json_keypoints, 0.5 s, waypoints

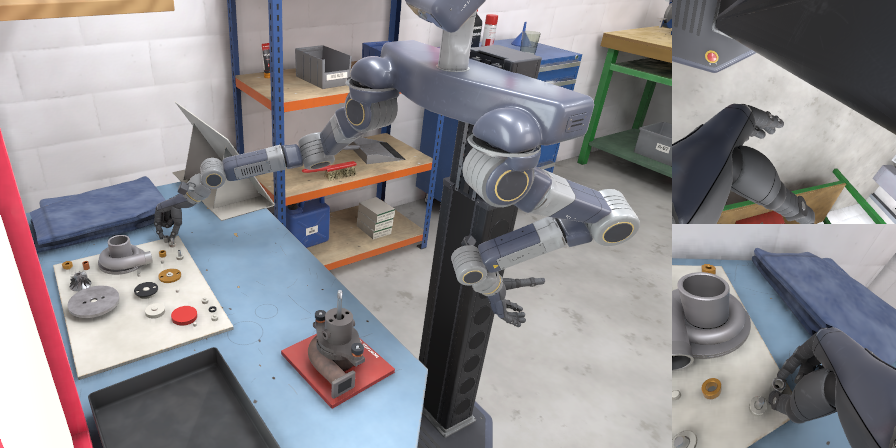R 530 -559 28, 27 18 -95, 65 -75 5, 6, tips 15 32 125, 15 62 126, 6 44 74, -10 40 66, -21 39 59. L -148 184 60, -91 39 -14, -2 29 96, 96, tips 15 12 123, 21 -106 124, 4 -106 125, -13 -107 122, -28 -104 102. Base. Camera 825 841 869, -46 -73 -50, -86 51 3
{"right": {"points": [496.6, -579.7, 141.7, 521.0, -548.7, 27.6, 538.1, -568.4, 28.9], "thumb": [14.9, 31.7, 124.6], "index": [15.4, 62.1, 125.6], "middle": [6.1, 43.6, 74.3], "ring": [-9.8, 40.0, 65.8], "little": [-21.4, 39.1, 59.5]}, "left": {"points": [-38.3, 136.9, 76.7, -148.9, 200.3, 115.6, -146.2, 167.1, 4.5], "thumb": [15.1, 12.0, 123.1], "index": [21.1, -105.7, 124.2], "middle": [4.0, -106.2, 125.3], "ring": [-12.5, -106.9, 121.5], "little": [-28.1, -104.4, 102.2]}, "base": [0.0, 0.0, 0.000]}

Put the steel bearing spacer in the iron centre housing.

{"right": {"points": [496.3, -580.0, 143.8, 522.7, -551.2, 29.9, 535.8, -566.3, 30.9], "thumb": [17.0, 47.7, 119.1], "index": [18.3, 46.1, 120.2], "middle": [6.1, 43.6, 71.4], "ring": [-9.8, 40.5, 63.3], "little": [-20.9, 39.1, 57.0]}, "left": {"points": [-38.3, 136.8, 76.7, -148.8, 200.3, 115.6, -146.2, 166.9, 4.6]}, "base": [0.0, -0.1, 0.000]}
